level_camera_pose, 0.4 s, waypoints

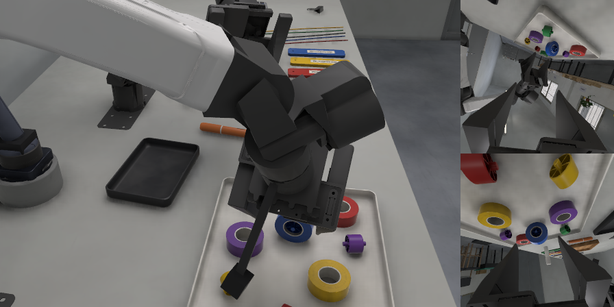R 71 393 423, 22 77 59, -94 0 35, 75. L 23 307 622, 17 32 -93, 96 14 22, 75. Camera 464, 0 56 83, 100 0 0
R518598356522577559406500535075 L506577405517532407596514522075

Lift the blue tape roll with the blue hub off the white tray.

R522608365520577561405500530075 L506576405515529405597512519075
